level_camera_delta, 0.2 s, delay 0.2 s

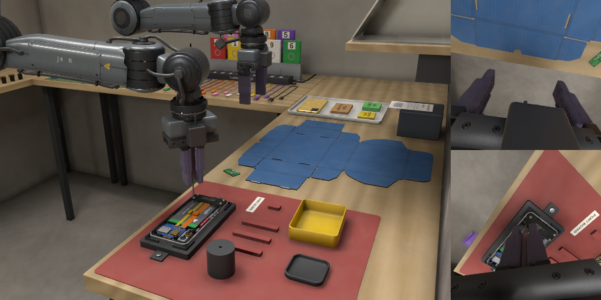R -72 354 750, 0 100 0, 93 0 38, 12. L 66 286 1101, 0 100 0, -45 0 -89, 94. Base. Camera 426, -1 37 93, 100 2 0

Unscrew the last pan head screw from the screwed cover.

R500502500500396500488 L500500500
